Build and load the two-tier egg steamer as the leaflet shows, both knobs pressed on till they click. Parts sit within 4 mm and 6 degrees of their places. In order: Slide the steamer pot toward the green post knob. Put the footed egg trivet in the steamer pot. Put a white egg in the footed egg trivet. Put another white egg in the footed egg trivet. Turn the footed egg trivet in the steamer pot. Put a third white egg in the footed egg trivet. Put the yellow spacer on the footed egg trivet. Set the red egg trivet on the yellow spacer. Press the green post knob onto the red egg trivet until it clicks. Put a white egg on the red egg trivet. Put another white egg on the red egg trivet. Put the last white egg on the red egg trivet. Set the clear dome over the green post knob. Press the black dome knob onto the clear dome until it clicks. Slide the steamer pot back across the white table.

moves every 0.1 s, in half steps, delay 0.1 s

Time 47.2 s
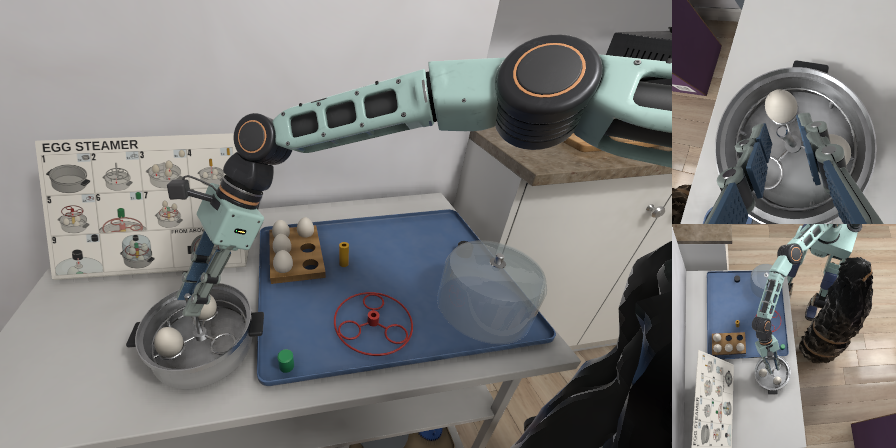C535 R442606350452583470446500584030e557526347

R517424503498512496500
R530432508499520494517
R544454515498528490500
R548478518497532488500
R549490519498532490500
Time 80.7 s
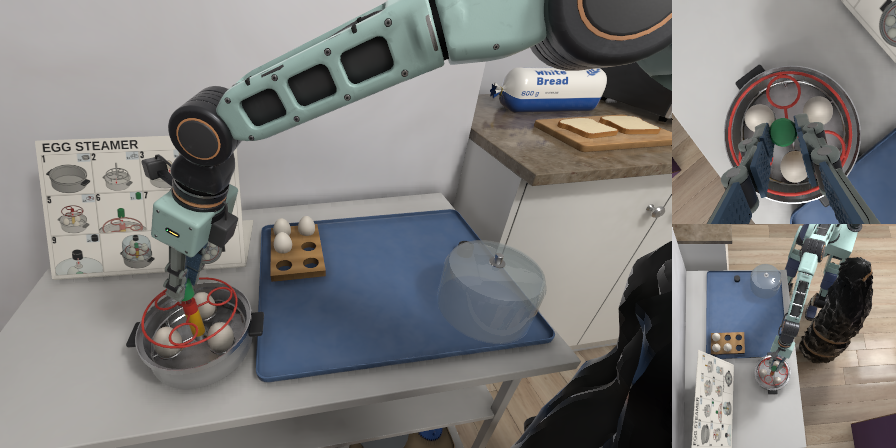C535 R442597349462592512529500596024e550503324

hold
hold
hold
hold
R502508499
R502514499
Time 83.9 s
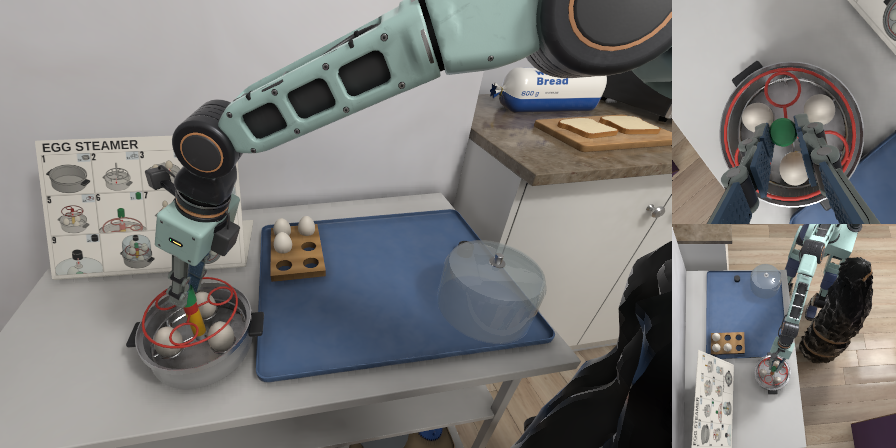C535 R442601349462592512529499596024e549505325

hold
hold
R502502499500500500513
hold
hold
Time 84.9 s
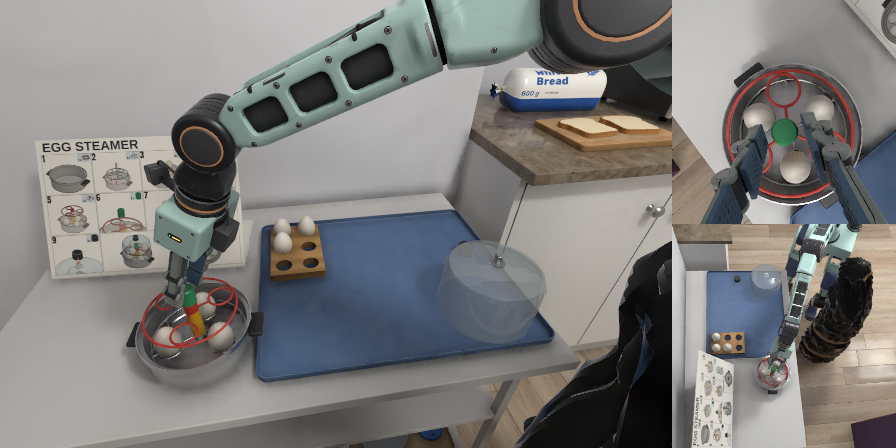C535 R442598349462592512529500596037e550503325

R538476555500512500500
R551496573500518500500
R556510584500520500500
R556518589500520500500
R554522589500520500500
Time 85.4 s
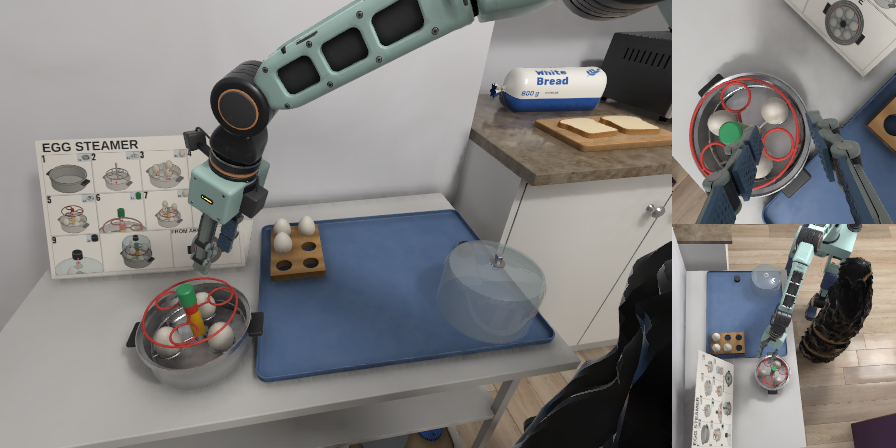C535 R452593364463591517540500592047e556494331

R554524589500520500500
R553526590500522500500
R551526591500522500500
R548530590502520499500
R545534589500520500500
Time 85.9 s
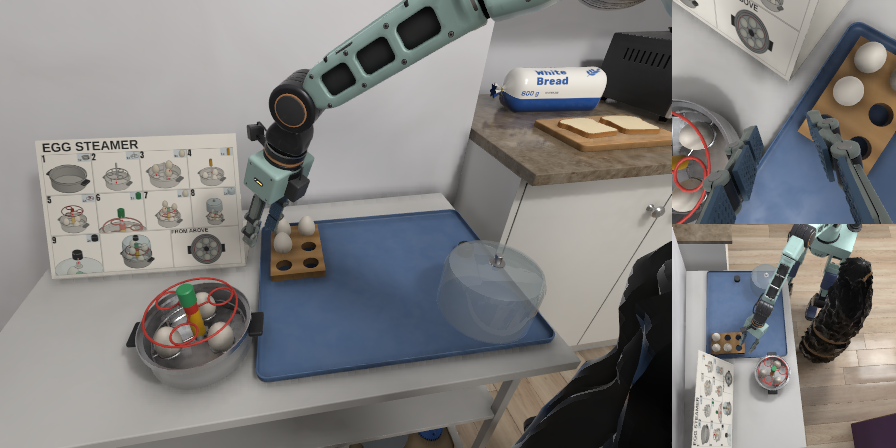C535 R467599388467591523557500582047e561494339

R538534577500516500500
R527534558500512500500
R512526532502508499500
hold
R500500500
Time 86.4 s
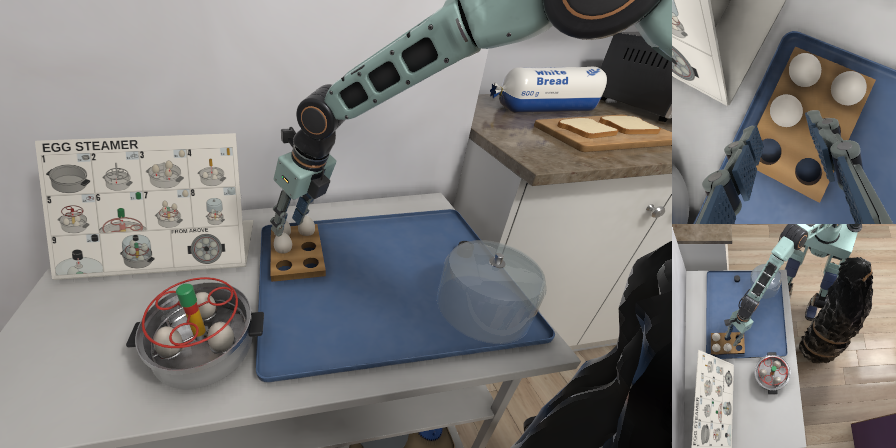C535 R476608406471592527568500574047e562501346

hold
hold
R490522507500504500500
R484544514500506500500
R481560515500504500500
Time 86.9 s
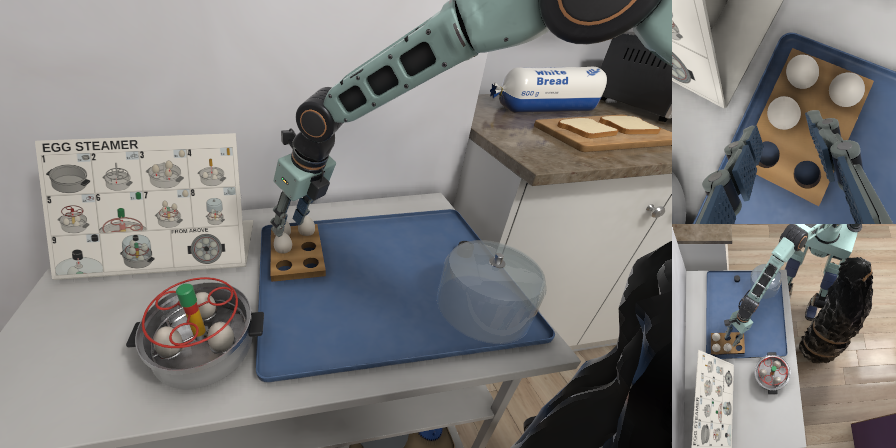C535 R475609406471591528569499573047e561504346

R482558517
R483550515
R486540513
R492524506
hold
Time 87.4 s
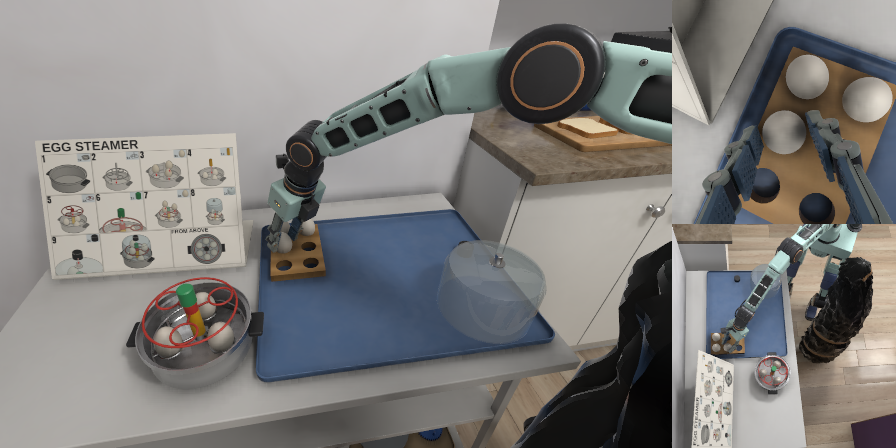C535 R471624411472592529570499571047e558522348

hold
R500498500500500500493
R498500501
hold
R500502500500500500497
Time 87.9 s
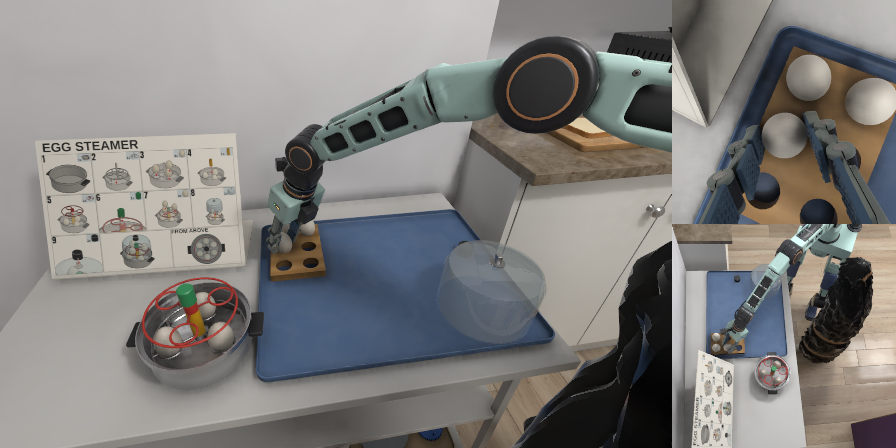C535 R470625411472591529570499571042e558523348

R500502500
hold
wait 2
R501476497
R501448493500496500500
R504424474499488503500
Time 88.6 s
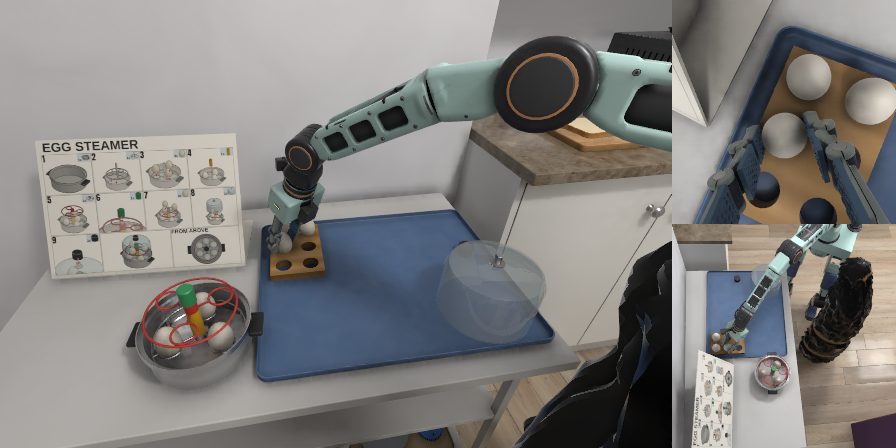C535 R470621410471591529570499572042e558518347

R509420452498482501500
R507424433500474500500e531400495
R503438420498468501500
R497454411498466501500
R489462408498466501500
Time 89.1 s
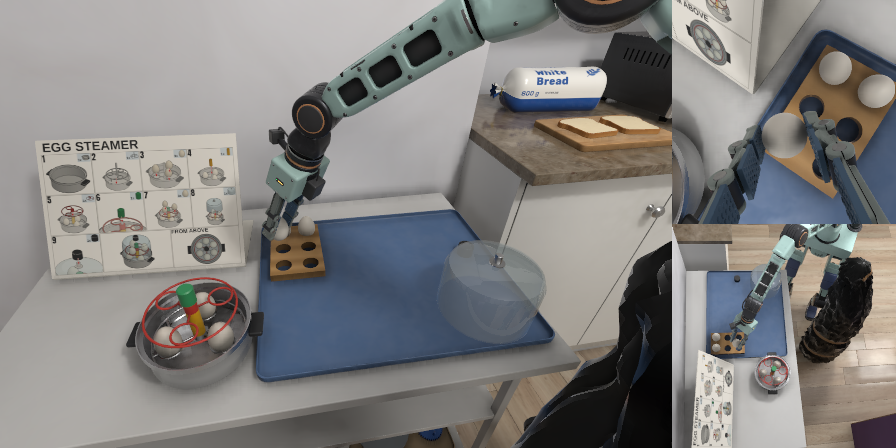C535 R471604397465591522555501584042e564497346

R479466406498464501500
R471472414497464499500
R461476415498464501500
R452480419498464501500
R445488424498464501500
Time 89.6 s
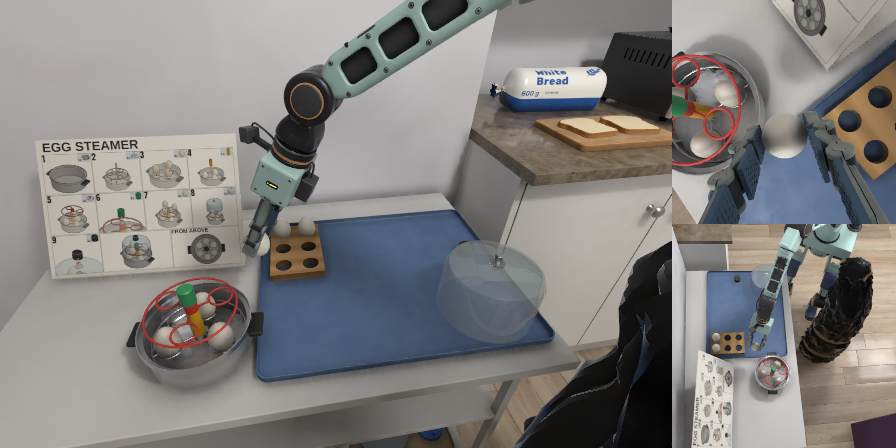C535 R465595373459591509525501597042e567489343

R442496432498466501500
R453512451499474503500
R469522470499484503500
R485518487
hold
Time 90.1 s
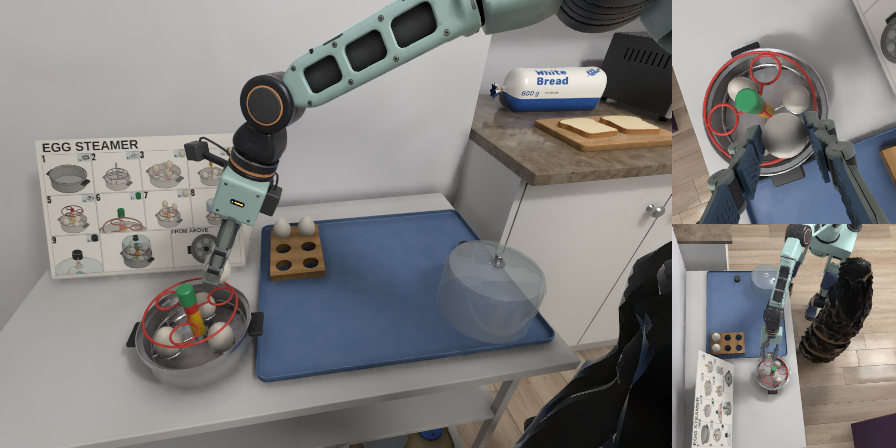C535 R452596357458590497498502600042e561499342

hold
R501500502500500500500
hold
hold
hold
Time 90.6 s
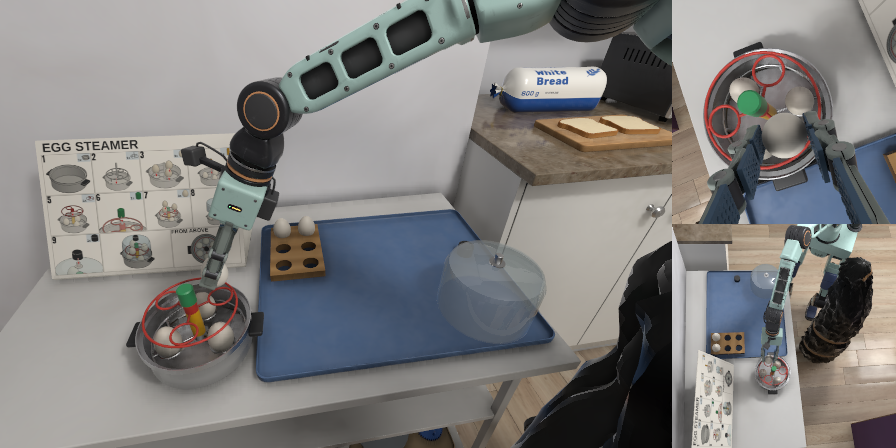C535 R451597357457590497498502600042e561499342

R500514500
R500528500
R500538500501498502500
R500536500
R502530499500500500500
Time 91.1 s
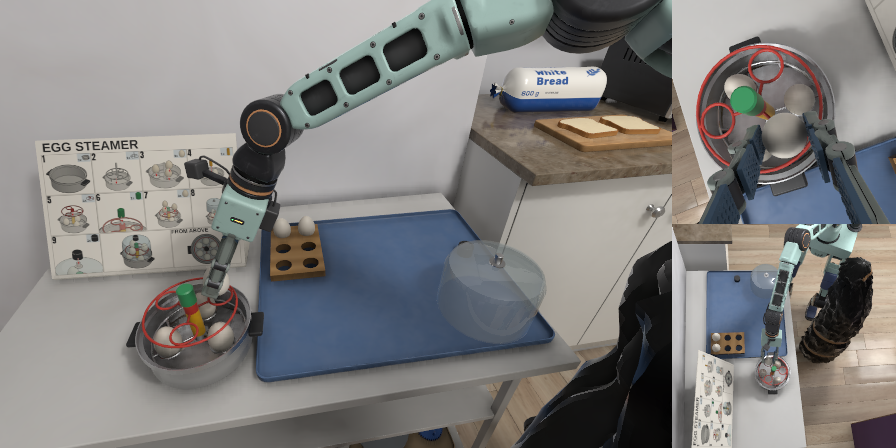C535 R451603357457590497497502600042e560501343

R500518500
hold
hold
R500500500
hold
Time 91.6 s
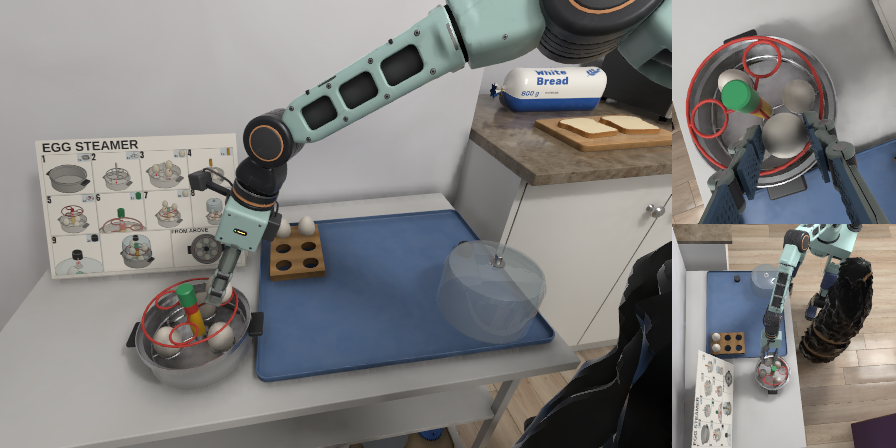C535 R452606357457590497497502600042e559504343

R500500500500500500508
hold
hold
hold
R500496500
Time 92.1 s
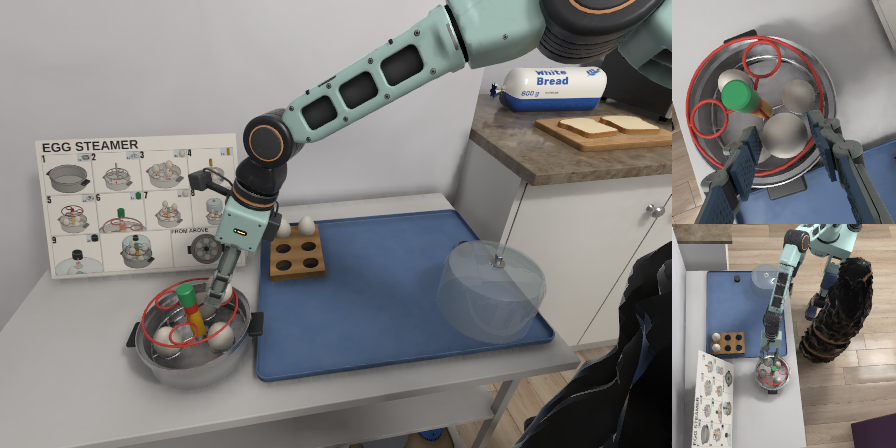C535 R452606357457590497497502600050e559504343

R500474500
R500448500
R504422505500502500500
R510406513500504500497
R524412533500508500500
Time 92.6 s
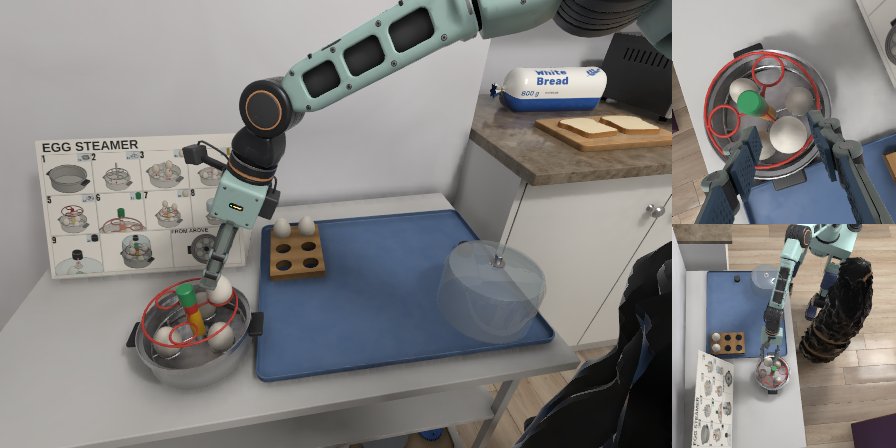C535 R452593357456590498498502600050e561498342

R537432556499514498500
R548464575499518498500
R555492585499520498500e536482530
R554514588501520497500e532494531
R551526587502520499500
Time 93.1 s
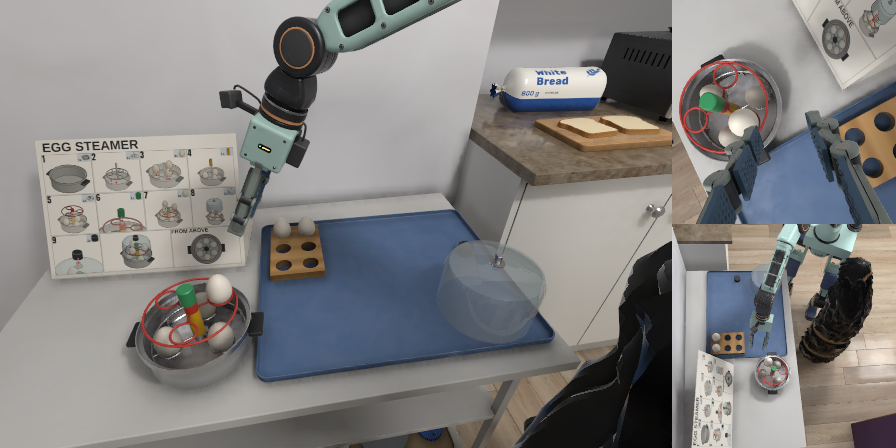C535 R464582375457590504513502599047e571487346

R550534585502520499500
R549538588500520500500
R546540587500520500500
R544542586502518499500
R544544586501518497500
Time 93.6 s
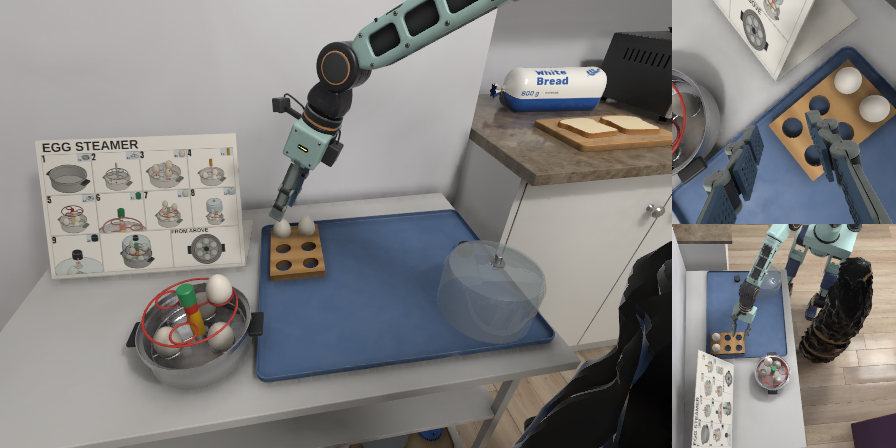C535 R477592398459591512531502595047e577489354

R542544586502520499500
R538546584502520499500
R539548579502518499500
R528546562502514499500
R518536540502508499500
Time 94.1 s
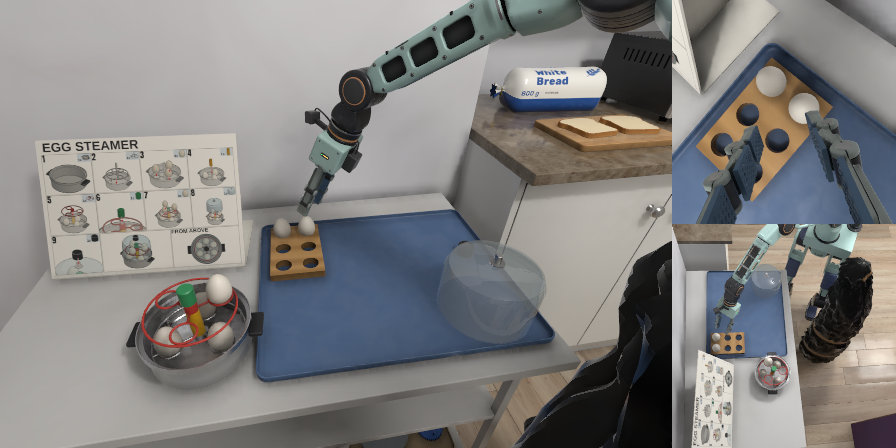C535 R488604421463591519547500588047e578499361

R508520516
R503506505
hold
hold
R491524504
R481546511
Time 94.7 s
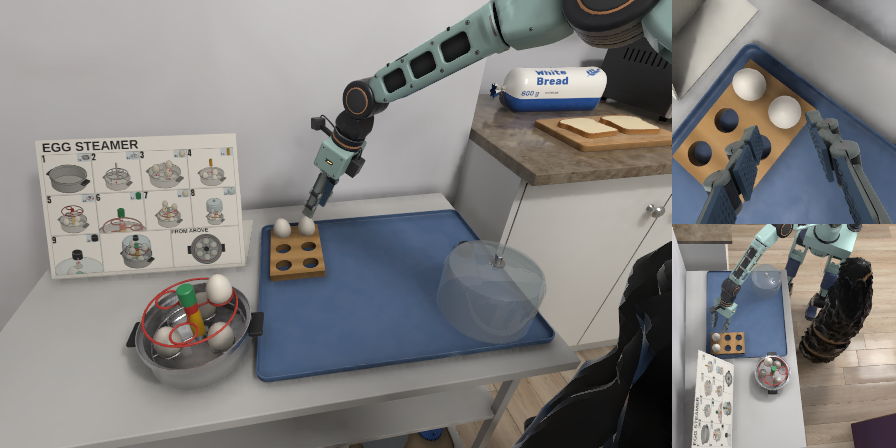C535 R490608424464591521549500587047e578504363

R475560514
R476556515
R479550512
R484540509501502502500
R491524504
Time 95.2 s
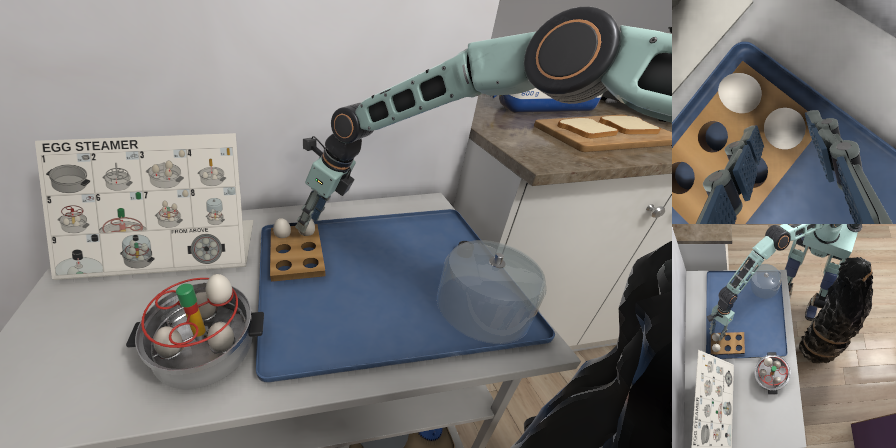C535 R484622427464591520549500587047e572522363

hold
hold
R500498500500500500494
R501500502
hold
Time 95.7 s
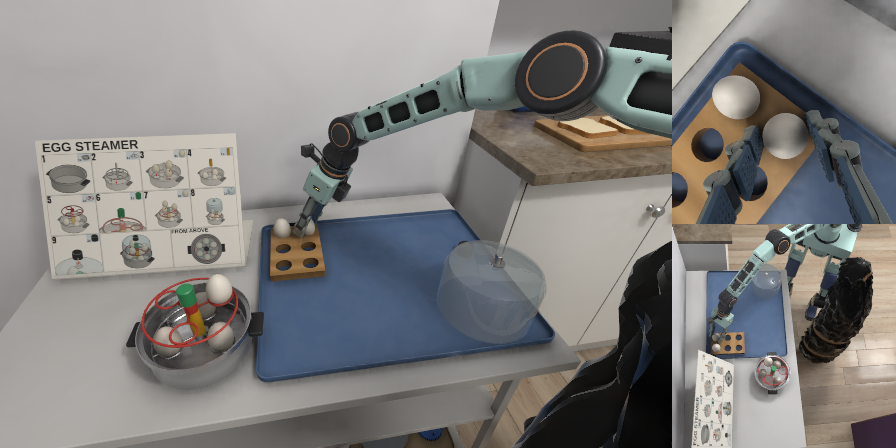C535 R483625428464591521550500587046e571526363

R500502500500500500497
hold
hold
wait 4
R499476498
R501450493
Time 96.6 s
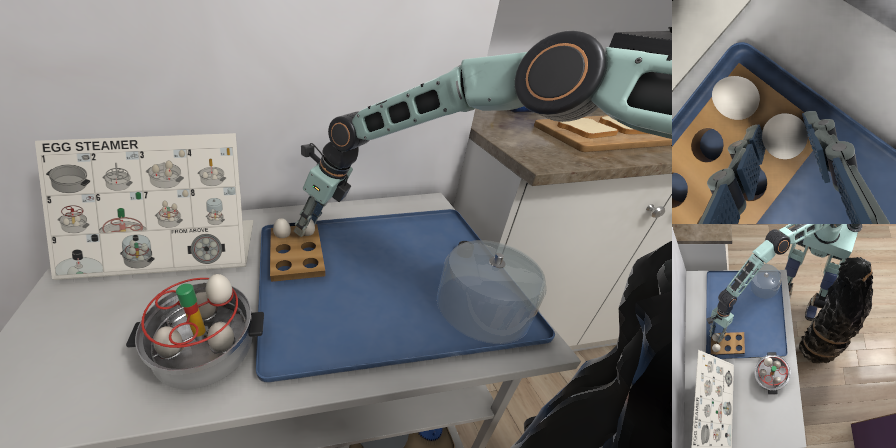C535 R483625428464591521550500587041e571526363

R504424474
R509420452
R510426431500502500500
R510440416
R506452407500502500500
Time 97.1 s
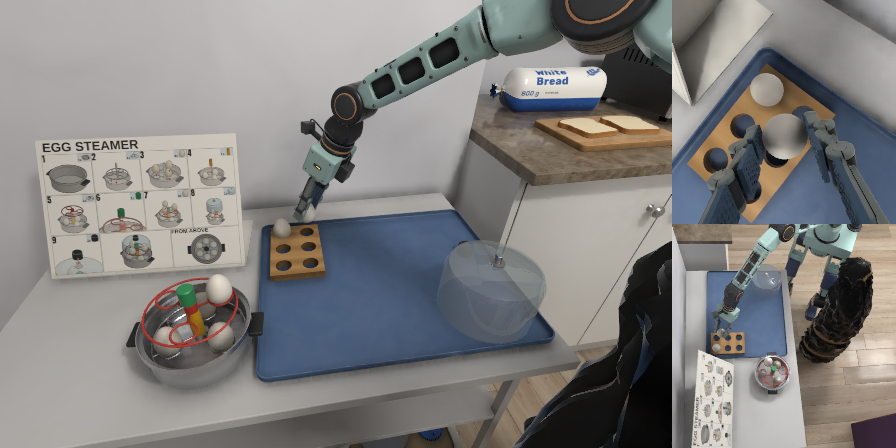C535 R485607418463591521550500586041e574502359

R502458404499504498500e501424449
R494464401e496436444
R488466402497502499500
R482464403498502501500
R478464404500502500500
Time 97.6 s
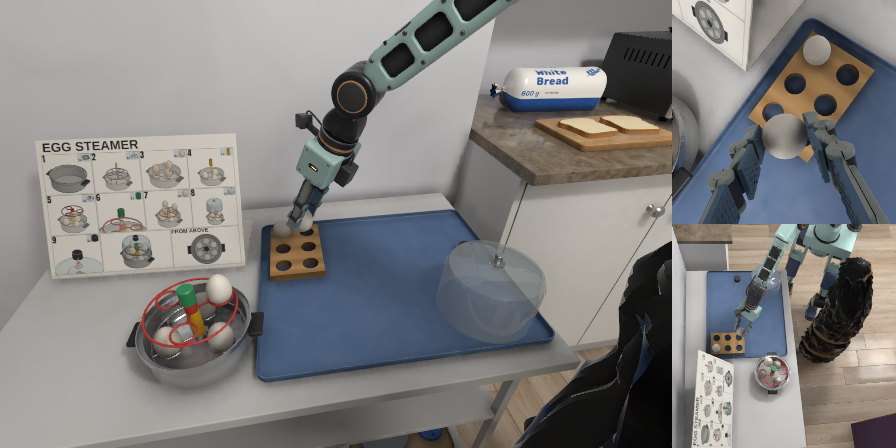C535 R484596393464591522552500585041e574481344

R471464408500504500500
R463464409
R455462413
R450462415500502500500
R444464420500504500500
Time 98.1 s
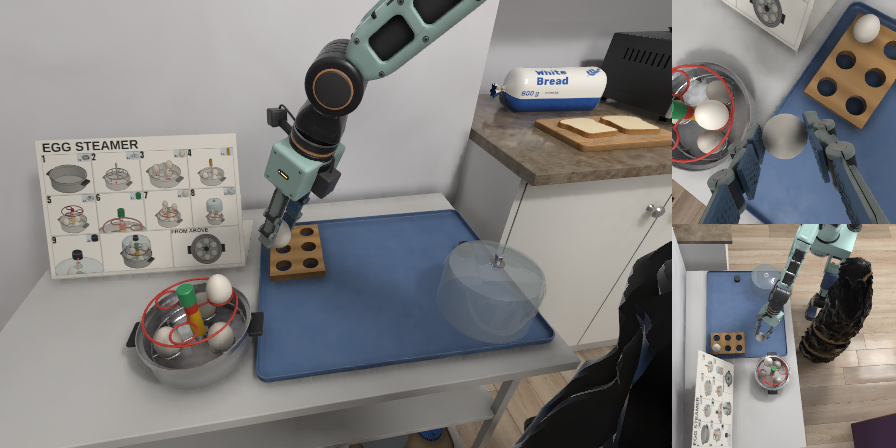C535 R475586368464590523554501584041e569473327

R438468423
R431476426500502500500
R426486430498502501500
R423504432498504501500
R425526442
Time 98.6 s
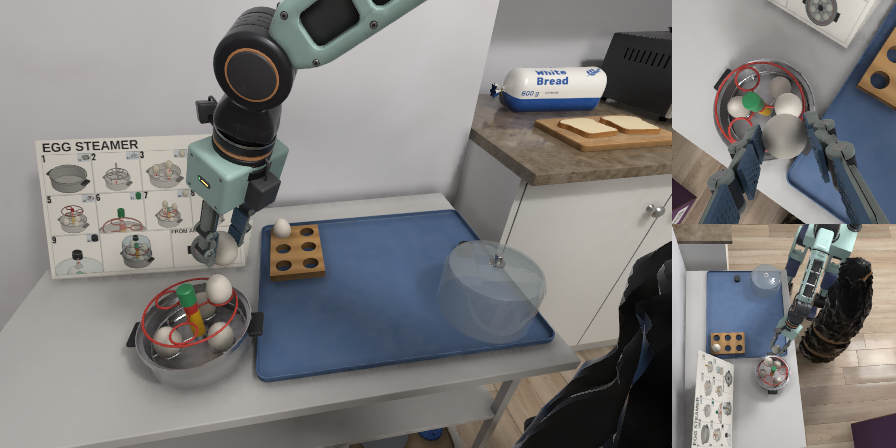C535 R458578347465591523557501582041e560477314

R434554453501502502500
R453574469
R472572482
R489556494
R498528501
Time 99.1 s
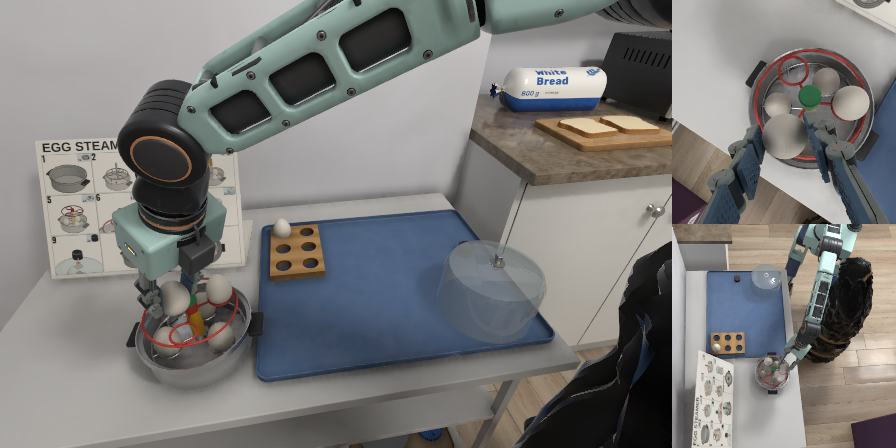C535 R443593336465591524558501581041e548496308

R501508502
R500498500
hold
R500502500
R500514500
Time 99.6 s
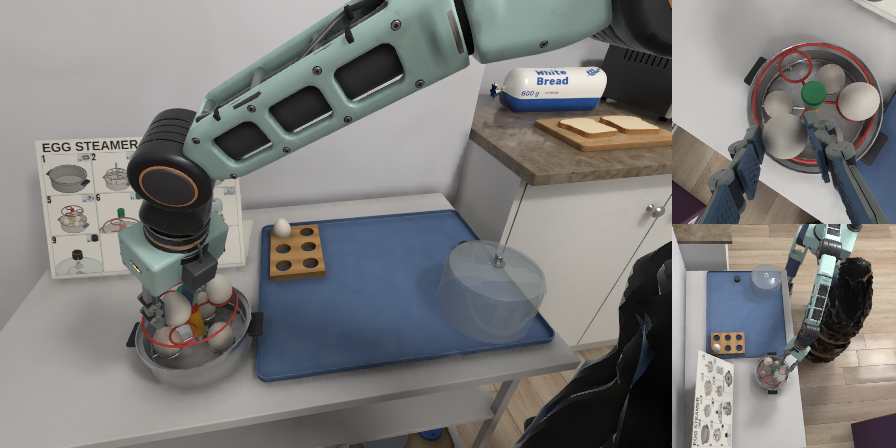C535 R443596336465590524558501581041e547498308

R498530501
R498540501
R500540500
R499528498
R499518498
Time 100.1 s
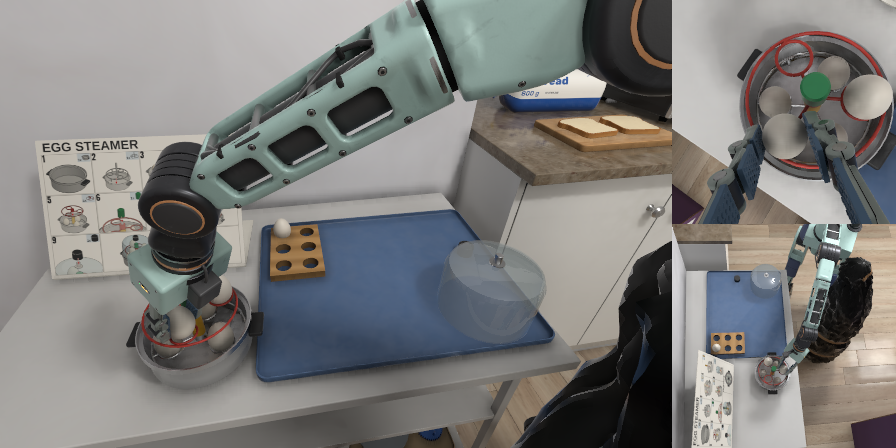C535 R442605336465590524558501581041e546502308

R500508500
hold
hold
hold
R500500500500500500508
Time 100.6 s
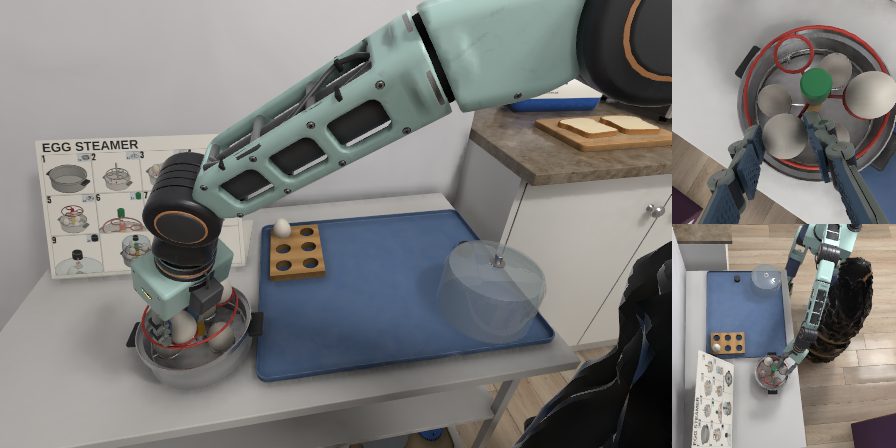C535 R442606336464590524558501581041e545504308

hold
hold
hold
R500486500
R500460500
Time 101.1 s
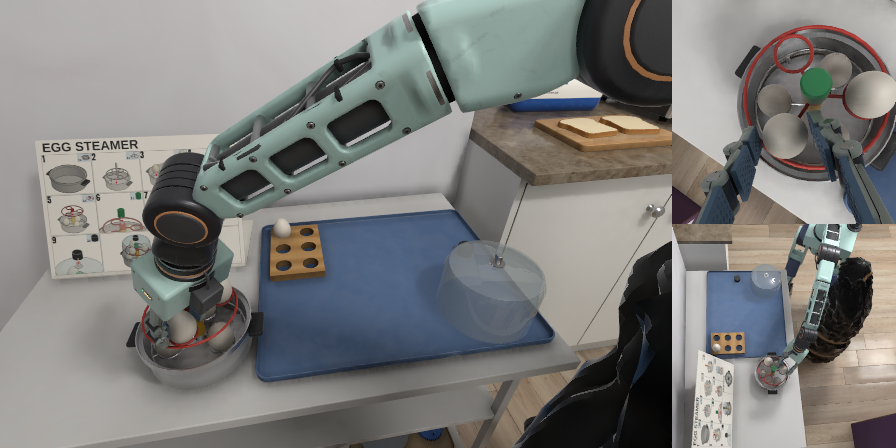C535 R442606336465590524558501581050e545503308

R501430502
R503408505
R508404518500500500497
R518412538
R528444562503502501500e529456535
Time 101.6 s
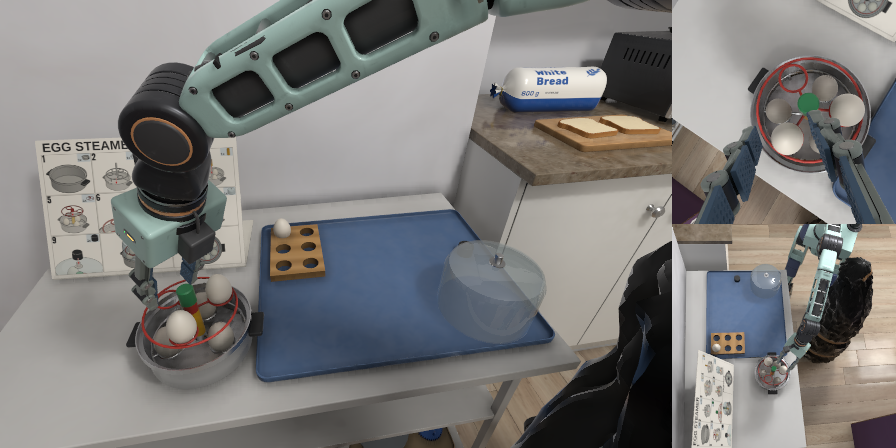C535 R444585339464590524558501582048e550493309

R534482583503502503500e526468543
R539512594503502503500
R541526598503502503500
R539532594502500504500
R539532594503500505500
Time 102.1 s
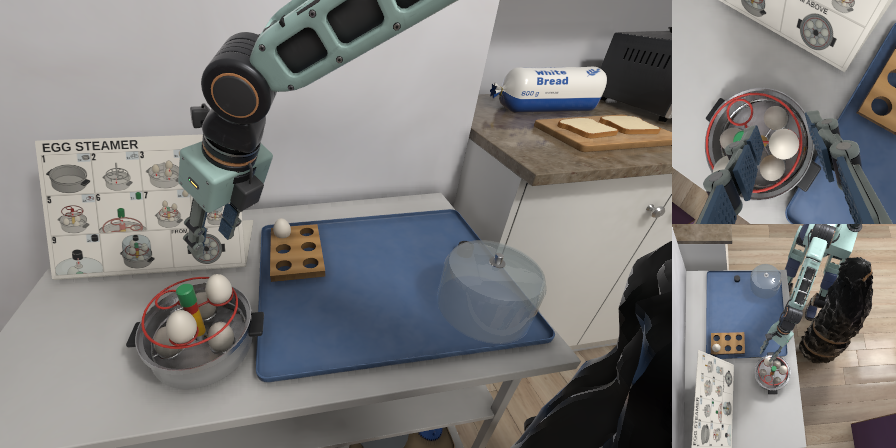C535 R454584362462588527559500581047e556485319

R539532594504502505500
R539534594
R539536594503502503500
R539536594
R540536592503500503500
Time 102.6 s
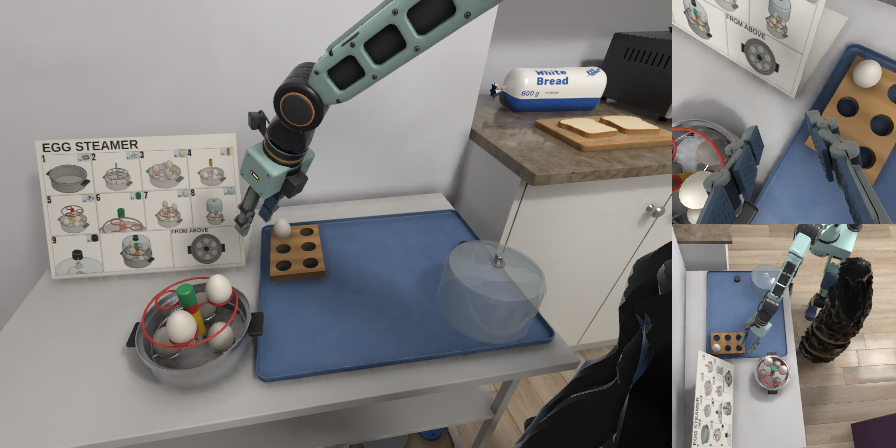C535 R465593388460586530560500580047e561487333

R538536593504502505500
R538540593504502505500
R536540589
R532540580502500504500
R523536560502500504500
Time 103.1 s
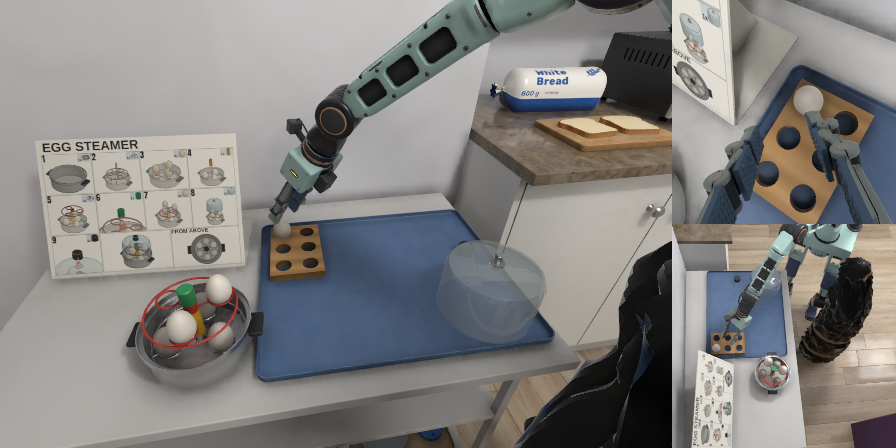C535 R475604412457584533561500579047e566496348

R515526533
R505512511
R502502504503502501500
hold
hold
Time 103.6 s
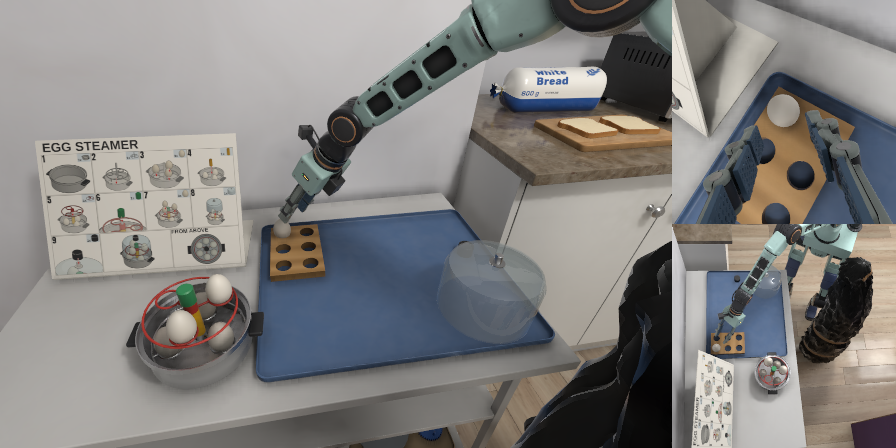C535 R478608418456583534561500579047e569501353

hold
R491514504
R481530511
R476544515
R474544516
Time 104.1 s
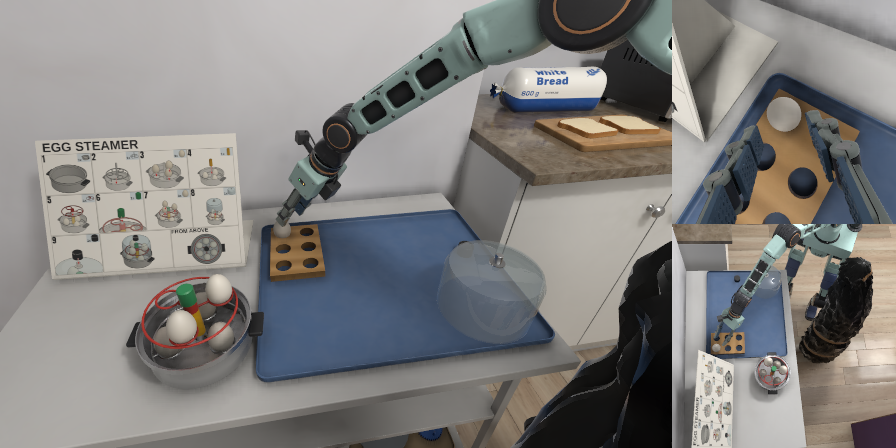C535 R474614421457583534561500579047e566509354

R474544516
R477542517
R483536515
R485526511
R492514506
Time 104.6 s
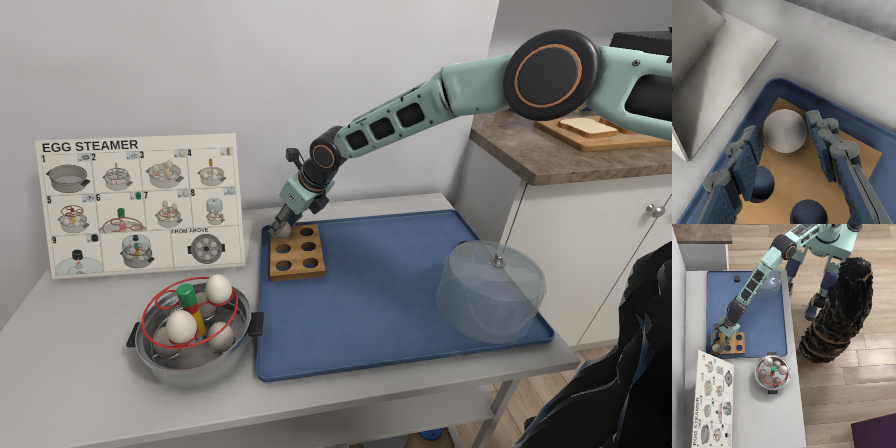C535 R469624424457583534561500579047e564523355

hold
R501500502
R501500502500500500494
hold
R500500500
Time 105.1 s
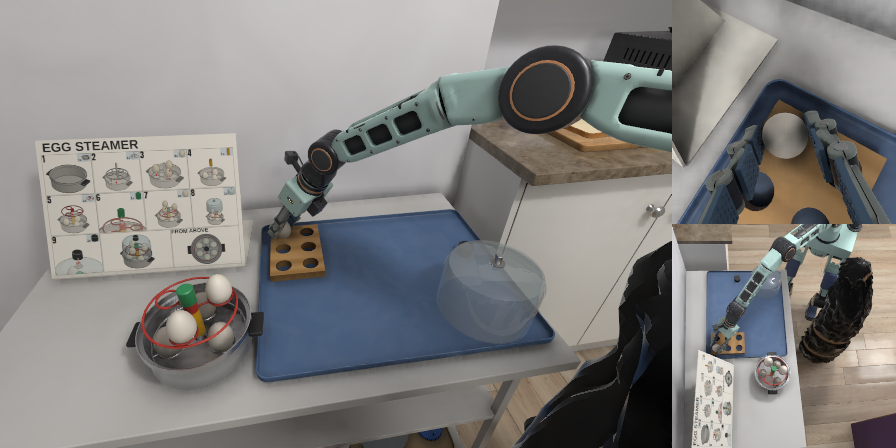C535 R469625425456583534561500579041e563527355

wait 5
R500500500500500500494
hold
hold
hold
hold
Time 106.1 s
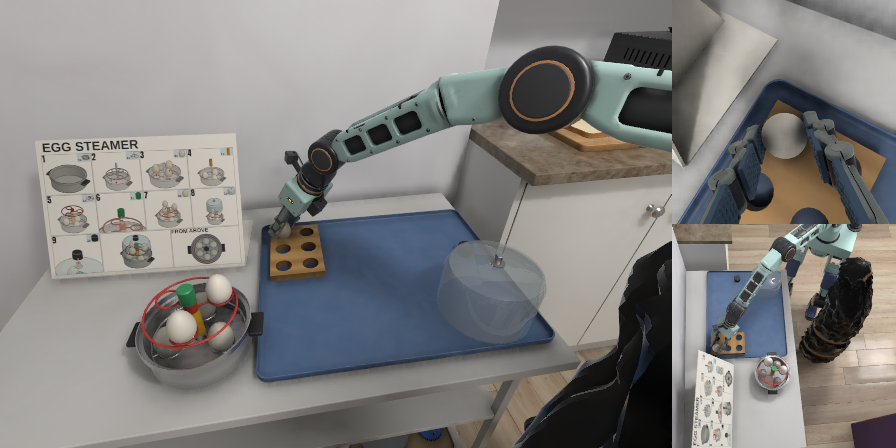C535 R469625425456583534561500579040e563527355

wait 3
R499474498
R497446497498498501500
R495416494
R493404485
R484402470499496498500e508432490
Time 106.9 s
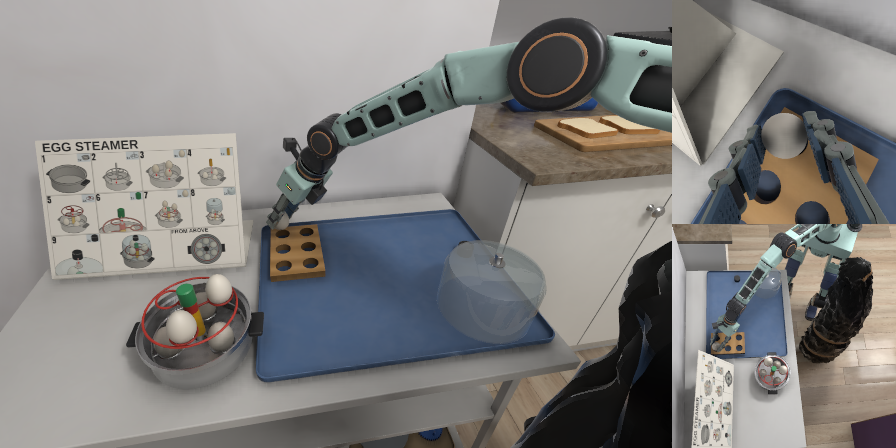C535 R468612424456583533561500580040e565514354

R473414455499494498500
R462442436497492499500
R451466417496490500500
R447486410497490499500
R449492409497490499500
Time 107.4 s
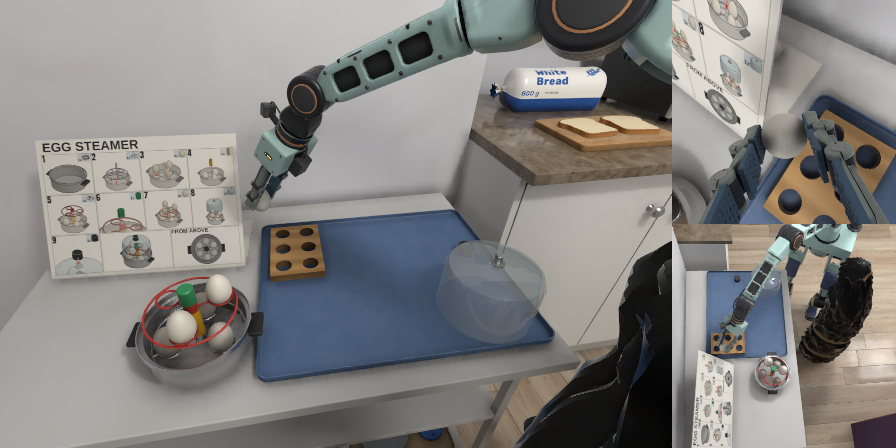C535 R460595410454584529556501583040e563505349

R451494408496490500500
R449494409496490502500
R450492406496490502500
R451494404497488499500
R452494405497488499500
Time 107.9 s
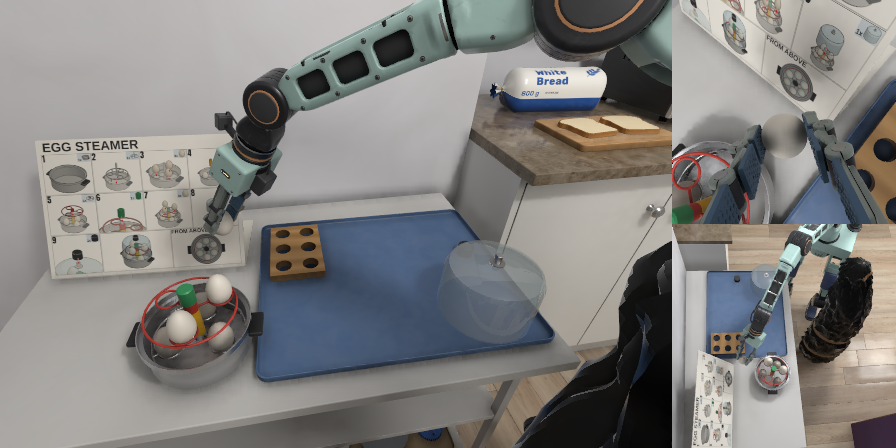C535 R446593385452585523548504588040e556504339

R452496405496490500500
R454500405496490500500
R457504412496490502500
R467516429498492501500
R480522456498496501500
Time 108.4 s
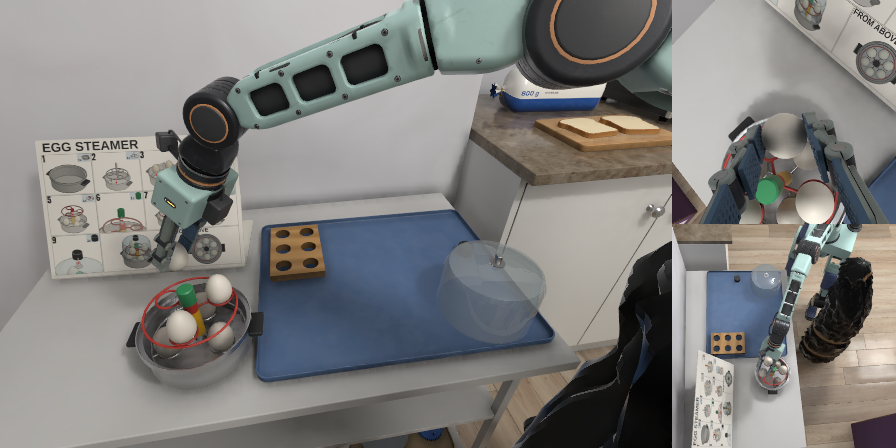C535 R433593360451586515539506592040e549509328

R491518480498498501500
R497506495
hold
hold
R499514503
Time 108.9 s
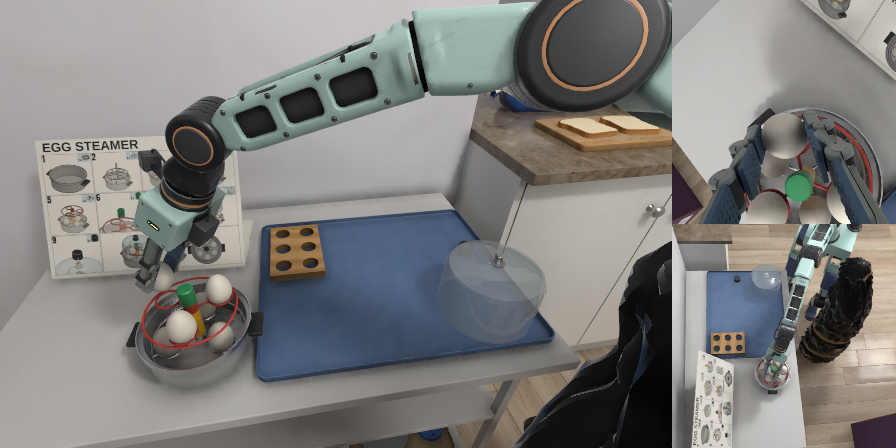C535 R430596354450586513537507593040e548512326

R499530503
R498540501
R498536501
R500528500
R500518500
